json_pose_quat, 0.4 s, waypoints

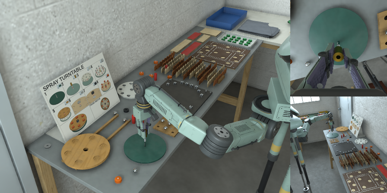R 736 86 100, -1 0 -100, -65 -76 1, 20. Base. Camera 510 1090 992, 18 -81 -56, -98 -21 -1
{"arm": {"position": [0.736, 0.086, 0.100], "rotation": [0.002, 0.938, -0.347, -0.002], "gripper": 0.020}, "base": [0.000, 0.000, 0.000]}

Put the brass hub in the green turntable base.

{"arm": {"position": [0.736, 0.086, 0.079], "rotation": [0.002, 0.938, -0.347, -0.001], "gripper": 0.000}}
